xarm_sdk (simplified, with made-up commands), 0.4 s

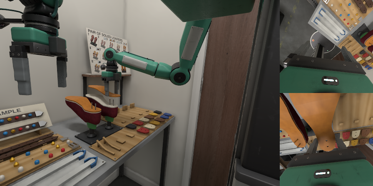R 518 -202 207, 0 0 -100, 2 -100 0, 61. L 340 193 301, 0 0 -100, 50 -86 0, 110. Base. Camera -37 343 353, 55 -82 -18, -83 -56 5
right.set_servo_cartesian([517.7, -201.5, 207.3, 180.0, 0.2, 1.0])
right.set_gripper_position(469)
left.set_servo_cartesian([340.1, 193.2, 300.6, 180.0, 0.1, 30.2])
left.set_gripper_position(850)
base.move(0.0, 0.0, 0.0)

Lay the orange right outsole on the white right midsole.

right.set_servo_cartesian([516.8, -182.2, 205.1, 180.1, 0.0, 1.0])
right.set_gripper_position(384)
left.set_servo_cartesian([340.0, 193.0, 300.6, 179.9, 0.1, 30.2])
base.move(0.1, 0.2, 0.0)
